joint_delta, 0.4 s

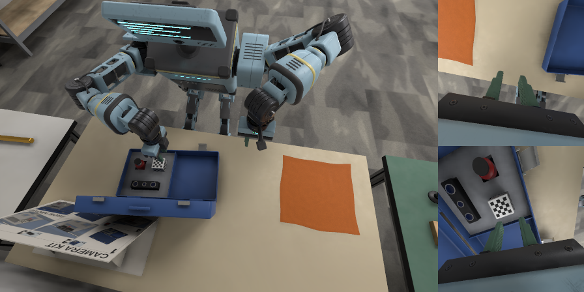R joints 135 18 -87 92 -81 96 -16, 518 -44 103, 1 0 -100, -100 0 -1, 32. L joints 12 135 33 113 129 -77 40, 450 297 175, 0 0 -100, 0 -100 0, 32. Torso joints 281. Base. Camera 837 272 823, -48 -12 -87, -19 98 -3

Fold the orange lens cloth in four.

R500499500499500500500500 L500499500500500500499500 B502531501
